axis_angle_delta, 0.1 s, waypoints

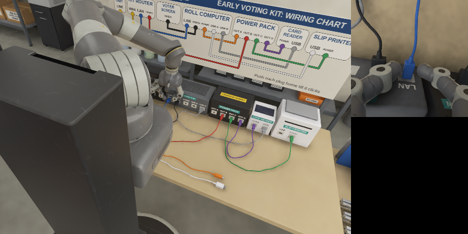R 627 112 65, 10 9 -99, -16 98 7, 22, tips 0 -24 175, 30 110 168, 0 21 177, -30 110 168. Base. Camera -259 -246 775, 71 25 -66, 38 -92 6

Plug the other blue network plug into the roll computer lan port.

position: -1.0 0.1 1.1; rotation: 0.07 0.40 -0.92 0.7; gripper: 1.4; thumb: 0.0 0.5 -0.1; index: 0.0 1.0 -0.8; middle: 0.0 -0.8 -0.2; ring: 0.0 1.0 -0.7
